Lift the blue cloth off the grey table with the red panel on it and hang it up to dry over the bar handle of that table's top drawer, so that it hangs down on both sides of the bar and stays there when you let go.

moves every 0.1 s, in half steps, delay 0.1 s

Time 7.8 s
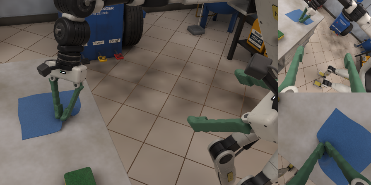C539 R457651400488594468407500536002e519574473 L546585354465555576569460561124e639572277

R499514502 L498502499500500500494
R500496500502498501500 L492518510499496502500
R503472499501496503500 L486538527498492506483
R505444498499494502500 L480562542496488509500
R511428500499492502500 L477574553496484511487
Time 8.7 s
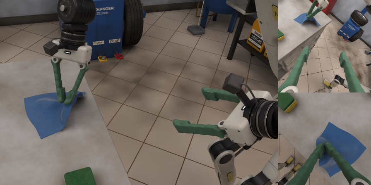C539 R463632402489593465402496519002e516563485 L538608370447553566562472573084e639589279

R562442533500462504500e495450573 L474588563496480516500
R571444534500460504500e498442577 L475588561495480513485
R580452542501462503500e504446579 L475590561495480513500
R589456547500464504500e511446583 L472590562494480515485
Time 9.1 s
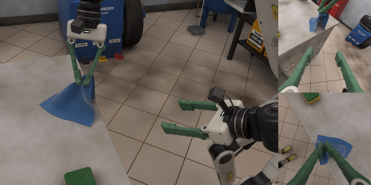C539 R476620409495593463401491492002e515553502 L533627383433549556554480582061e633605286

R595460549500464504500e518438586 L472590562494480515500
R597464550503466503500e525432574 L472590562496480516485
R574492537502472505500e519458557 L475586559496480516500
R541530522500482506500e507498539 L477584555495480513500
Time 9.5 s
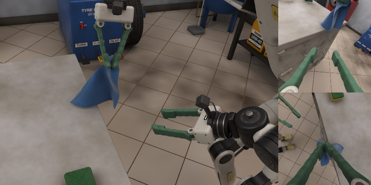C539 R496612419498593463406486468002e519541518 L527646396422544545544488589039e631628300

R510558508497490507500 L476580551495480513488
R490570498497494507500 L474580550495482513500e517592596
R480570490495498509500 L477578549495482513486e511578599
R471564487495500509500 L479578550495482513500
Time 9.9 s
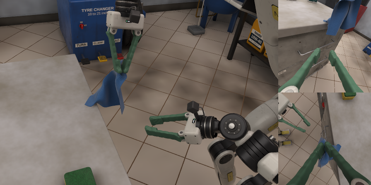C539 R497624420496592461410481462002e518548521 L521662407414538533533494594024e633647319

R465558486497500507500 L481576550495482513493
R461544485498500506500 L482562540496484511500
R466534487498500506500 L487544527496488509500
R481518493 L493522512
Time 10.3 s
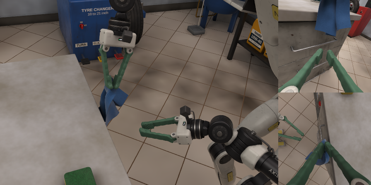C539 R490635417492591459411476462002e516554518 L517676417408532522523499597012e634656337

hold
R500500500 L500500500
hold
hold
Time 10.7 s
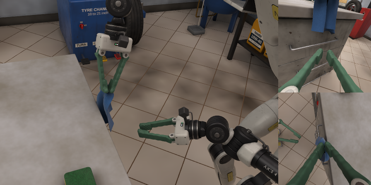C539 R488636417491591459411474462002e516554518 L517678418407531520521500598012e634657339

hold
hold
hold
hold
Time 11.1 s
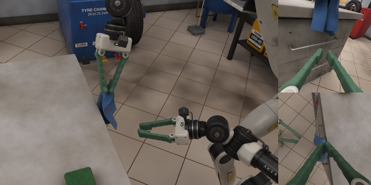C539 R489636417491591459411474462002e516554518 L517678418407531520521500598012e633657339

hold
hold
hold
hold
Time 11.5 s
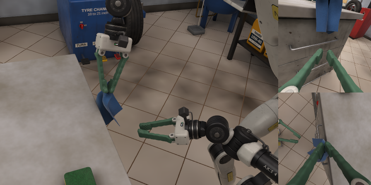C539 R488636417491591459411474462002e516554518 L517678418407531520521500598012e634657339

hold
hold
hold
hold
